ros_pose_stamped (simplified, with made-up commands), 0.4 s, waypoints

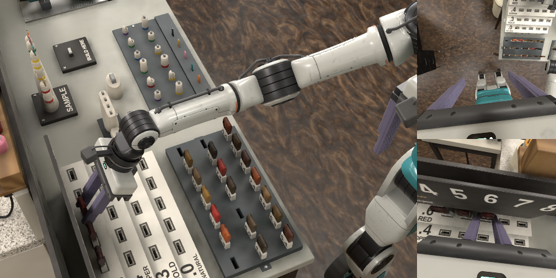R 743 -435 896, 54 -10 -84, -18 -98 0, 33. L 372 12 1297, 0 0 -100, 0 -100 0, 128. Camera 869 206 1991, -33 -48 -81, -83 56 1
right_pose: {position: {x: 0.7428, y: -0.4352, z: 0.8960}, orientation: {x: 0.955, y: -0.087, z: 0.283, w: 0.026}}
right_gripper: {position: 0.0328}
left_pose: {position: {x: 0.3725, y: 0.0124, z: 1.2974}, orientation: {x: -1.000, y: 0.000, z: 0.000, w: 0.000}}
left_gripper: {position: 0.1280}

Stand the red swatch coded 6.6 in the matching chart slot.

right_pose: {position: {x: 0.7429, y: -0.4353, z: 0.8891}, orientation: {x: 0.954, y: -0.088, z: 0.284, w: 0.025}}
right_gripper: {position: 0.0428}
left_pose: {position: {x: 0.3722, y: 0.0122, z: 1.2974}, orientation: {x: -1.000, y: 0.000, z: 0.000, w: 0.000}}
